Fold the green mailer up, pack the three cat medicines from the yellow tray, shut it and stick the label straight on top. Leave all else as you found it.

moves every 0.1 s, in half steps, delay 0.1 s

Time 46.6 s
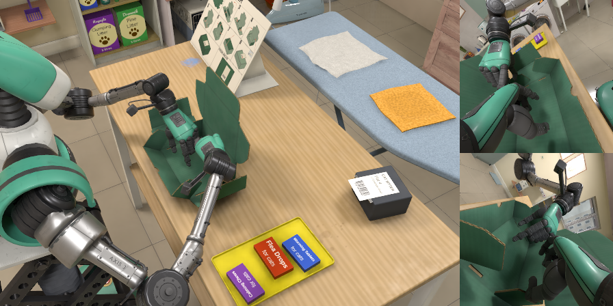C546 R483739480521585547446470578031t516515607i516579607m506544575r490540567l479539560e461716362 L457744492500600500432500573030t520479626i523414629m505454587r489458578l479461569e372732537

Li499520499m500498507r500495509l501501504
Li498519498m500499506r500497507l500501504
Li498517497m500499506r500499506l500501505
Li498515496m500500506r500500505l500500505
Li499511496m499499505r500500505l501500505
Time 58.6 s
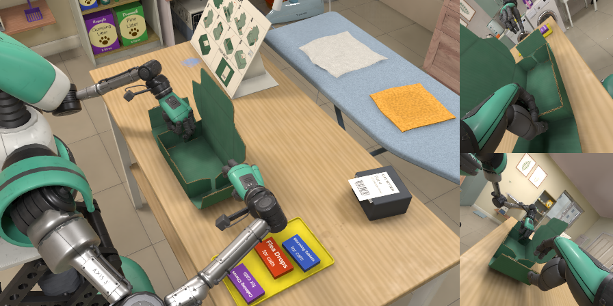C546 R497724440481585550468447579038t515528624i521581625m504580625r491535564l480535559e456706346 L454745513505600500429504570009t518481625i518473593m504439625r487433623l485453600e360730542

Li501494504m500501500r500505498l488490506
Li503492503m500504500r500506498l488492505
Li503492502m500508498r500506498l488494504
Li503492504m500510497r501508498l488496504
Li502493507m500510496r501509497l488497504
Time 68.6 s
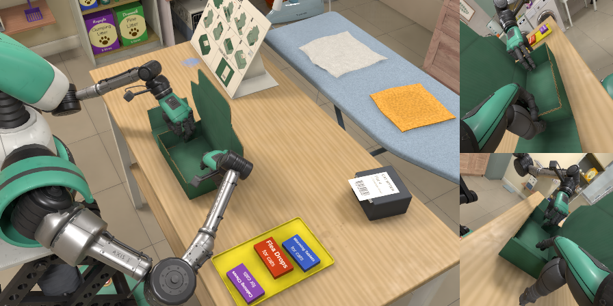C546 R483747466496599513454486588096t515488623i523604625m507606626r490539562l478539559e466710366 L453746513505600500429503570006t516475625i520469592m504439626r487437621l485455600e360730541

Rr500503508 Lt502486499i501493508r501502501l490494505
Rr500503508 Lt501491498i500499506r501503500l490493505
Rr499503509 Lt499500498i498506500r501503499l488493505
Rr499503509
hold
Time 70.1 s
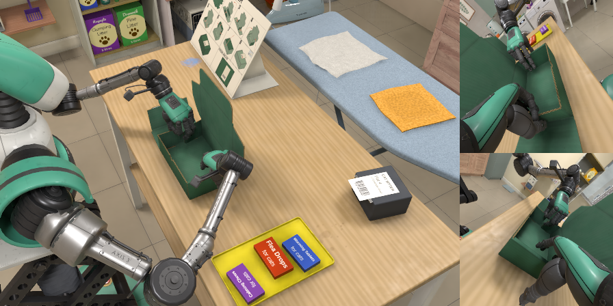C546 R483747466497599514454486588096t515488623i523604625m507606626r490540566l479539559e466710365 L453745513505600500429503570008t516476625i519468596m504437626r488435623l484452601e361730542

Lm499506497r501508497l488496505
Li503495508r501508496l489497504
Li500498506m501504498r500505496l490496504
Li498501503m502501500r499502497l491494504
Rr500501506 Li498503502m503497502r498499498l491493505
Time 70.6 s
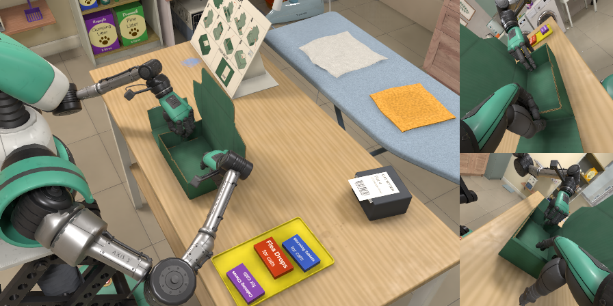C546 R483747466497599514454486588096t515488623i523604625m507606626r490540566l478539559e466710366 L454745513504600500429503570004t516474625i521467597m504443623r488440620l484455600e361730542

Li497503500m503494504r498497500l492491505
Li497503498m501495503r499496502l493489505
Li497501497m499498500r500497503l492489505
Li499499497m498501499r502501502l491491504
Li501498497m497504497r503506502l490494504
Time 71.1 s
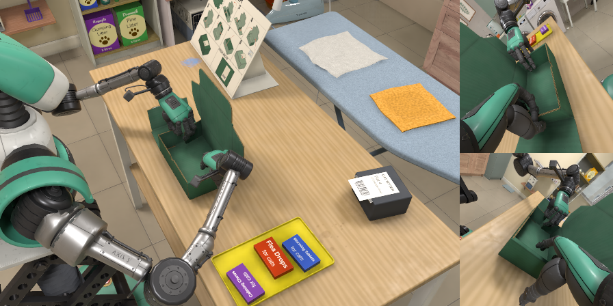C546 R483747466497599513454486588096t515488623i523604625m507606626r490540566l478539559e466710366 L453745513505600500429504570009t514477625i517470595m506436627r486433622l483451602e361730541

Rr500500506 Li503498498m497507496r503510500l491497503
Li503498500m498510495r502513497l491499503
Li502499503m499510495r501511495l492500503
Rr500501506 Li502499505m501507498r499504497l491498504
Li501501504m502500502r498496498l490495506
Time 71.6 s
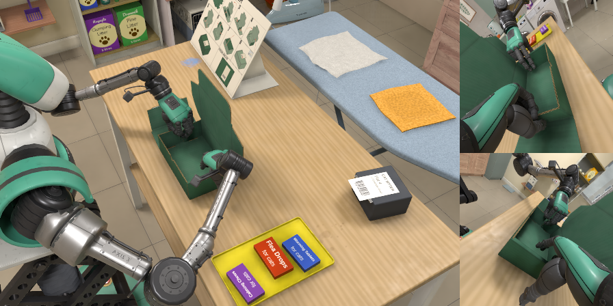C546 R483747467496599513454487588096t515488623i523604625m507606626r490539566l479539559e466710366 L453746513506600500429504570003t516475625i520468592m502445622r489443621l485457599e360730541

Lt500498499i500501504m502495503r496492499l489490507
Lt499498499i497501504m501493503r497491499l490489506
Lt499498499i497500505r499495501l490490505
Lt500497499i498498506r501500502l492491504
Lt501494499i499496507m500499500r502502502l492491504
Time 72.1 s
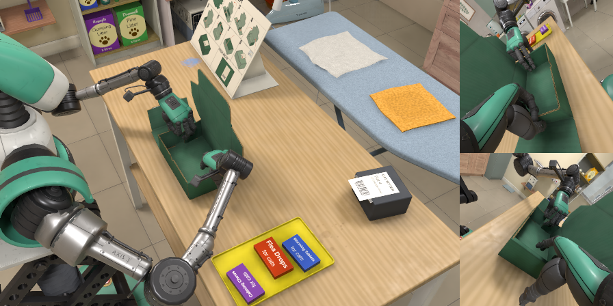C546 R483747467497599513454487588096t515488623i523604625m507606626r490539566l479539559e466710366 L453745512505600500429503570007t515477625i518471594m504439625r486434621l484453601e360730541

Rr500502505 Lt502495500i501494509l491492504
Rt500501500i500499500m500499499r500502504 Lt502494500i502493510m499502499r502504499l490494504
R501526503487498500500t500506502i500493501m500493500r500501501 L504514509i503492510m499504499r502507498l491496504
R504528502478498496500t500511501i501489500m500488500 L505496507t502495501i502491510m499506499r502509497l491498504
R504528500478500496500t500508501i501493499m500487500 L504472504t501498500m500506499r501510497l491499504
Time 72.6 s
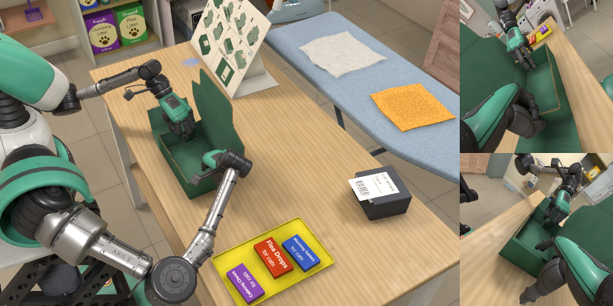C546 R483747467498599510453490588094t515491624i523597627m506602625r491540564l479539559e466710366 L453745513504600500429503570006t516474625i520467598m503439625r488437622l483452601e361730542

R504526497485500499500m500495500r500500503 L504450504t500501500i501497503m501505499r500508497l493501502
R504522497t500503500i500501499m500496500 L503428513494502499500i501504494m501499500r498504499l499503499
R504516497t500504500i500499500 L494424526489504495500i500507492m500496501r498495502l502504497
R504514497t500502500i500499500m500499500 L487442545482508487500r499493502e485494508
Rt501511501i499493501m500494500r499500502l500500499 L479468561478510482500i499503497m500497501e468506502
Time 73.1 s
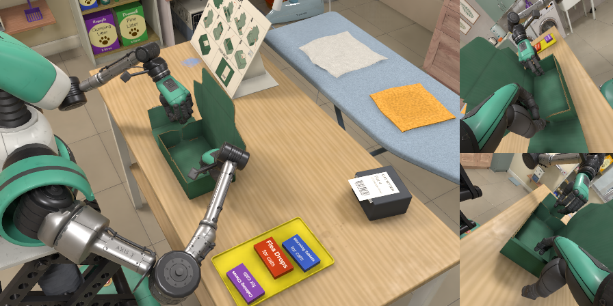C546 R483747466501600504453497588077t515501625i524592625m506592625r491540563l479539559e468709368 L452730516505600495430507571005t516474625i521466598m504441625r487442621l477455602e364726544

Rt501523500i499487500m500488499r499501499l500500497 L474488570474512480500i499502498r500497501
Rt501527498i499486500m500486498r500501498l501500497 L476492571472514479500
Rt500493499i501505499m500505500r500500503l501500501 L477494569473514478500
Rr500500503l500500502 L477494569475512479500
Rr500500505l500500502 L475494568474512480500
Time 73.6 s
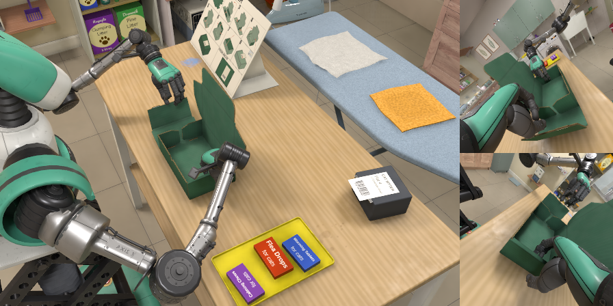C546 R483748467501600503453498588054t516516625i523584626m506585625r490541561l479539558e468709368 L446726532522593471443536574006t516475625i520468597m504439626r487437622l478455601e356728544

Ri500504500r500500505l500500501 L478494567474514480500
Rr500500505 L484498550480510486500
Rr500500506 L495500524
Rr500500507
Rr500500507
